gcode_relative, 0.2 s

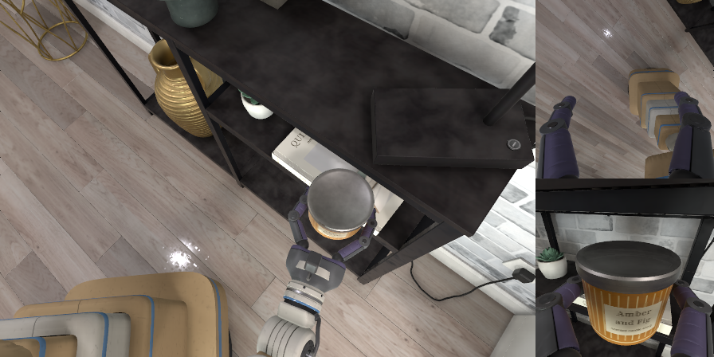R 266 -592 703, 89 -45 -6, -45 -89 0, 91, tips 0 -52 146, 0 56 147. L 459 279 1013, -3 0 -100, 0 -100 0, 126, tips 0 75 146, 0 -74 147. Camera 95 -514 1253, 39 6 -92, -7 -99 -10

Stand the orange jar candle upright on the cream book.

T1 G91 G1 X31.4 Y-12.2 Z-21.8 A-0.4 B0.1 C0.9 S76.5
